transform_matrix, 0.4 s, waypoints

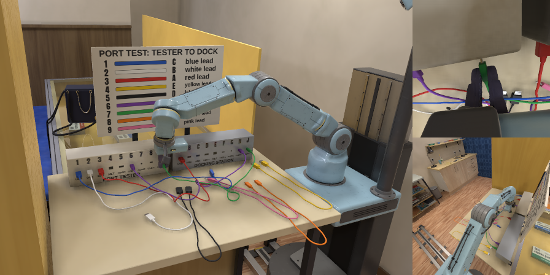R 728 -66 58, 1 -21 -98, -100 1 -1, 9. Base. Camera 1057 972 599, -39 -84 -38, -91 41 5
matrix: -0.010 -1.000 0.008 0.728 -0.978 0.008 -0.209 -0.066 0.209 -0.010 -0.978 0.058; gripper: 0.009
base: 0.000 0.000 0.000

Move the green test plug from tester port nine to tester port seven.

matrix: -0.031 -0.994 0.105 0.780 -0.976 0.008 -0.216 -0.064 0.214 -0.109 -0.971 0.059; gripper: 0.000
